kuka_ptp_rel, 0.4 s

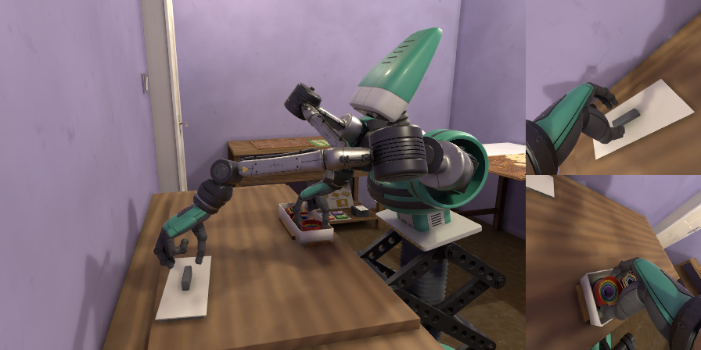R joints 138 -1 -107 113 99 -96 151, 369 45 890, -1 -2 -100, 71 -70 1, 57, tips 15 11 124, 24 82 125, 6 83 125, -10 42 56, -22 41 51. L joints 127 37 -122 70 97 -47 29, 720 230 912, -1 0 -100, -100 9 1, 44, tips 15 -18 124, 24 -76 126, 6 -77 125, -10 -40 66, -22 -40 60. Torso joints 156. Base. Camera 681 980 1282, -18 -95 -24, -98 19 -3

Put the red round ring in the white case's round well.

R: PTP_REL {A1 -0.15, A2 -0.12, A3 -0.19, A4 -0.11, A5 -0.16, A6 0.14, A7 0.02}
R: GRIP(41.9)
R: SET_thumb({thumb_x -0.1, thumb_y -8.5, thumb_z 0.9})
R: SET_index({index_x 0.6, index_y 4.5, index_z -0.1})
R: SET_middle({middle_x -0.1, middle_y 4.6, middle_z 1.0})
L: PTP_REL {A1 -0.03, A2 -0.02, A3 0.01, A4 -0.06, A5 0.03, A6 0.00, A7 -0.05}
L: GRIP(43.6)
